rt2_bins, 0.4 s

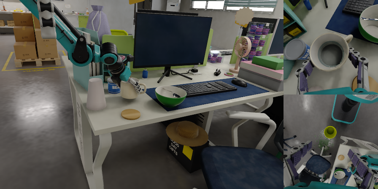R 432 -199 360, 0 0 -100, 0 100 0, 116. L 771 140 60, 52 37 -77, 57 -82 0, 89. Camera 420 -658 420, 43 81 -41, 90 -44 7

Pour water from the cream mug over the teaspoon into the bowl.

0 128 128 128 128 128 128 0 153 106 176 112 123 118 92
